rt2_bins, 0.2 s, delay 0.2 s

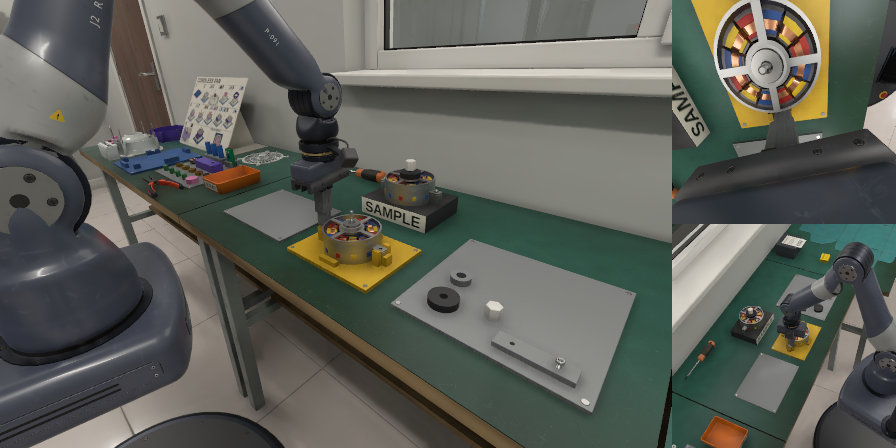R 450 66 53, 0 0 -100, -93 -37 0, 0. Base. Camera 174 -464 343, 44 78 -45, 85 -52 -6

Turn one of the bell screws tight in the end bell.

0 129 130 128 129 128 40 254 128 128 128
